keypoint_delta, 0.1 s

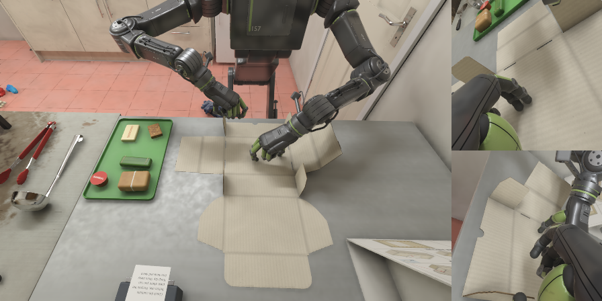R 19 509 568, 11 99 -5, 94 -12 -33, 32, tips 16 16 109, 15 81 112, 6 44 74, -10 40 66, -22 39 60. L 143 573 450, -1 100 0, 99 1 15, 68, tips 15 -3 124, 24 -87 125, 7 -85 124, -10 -40 65, -22 -39 59. Base. Camera 588, 0 77 63, 100 -1 0

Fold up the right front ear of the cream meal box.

R522507500502501500510497497t501499502i500500500m500500500r500500500l500500500 L502516501497500501506501503t500497500i499501500m500497501r500500500l500500500 B500500500
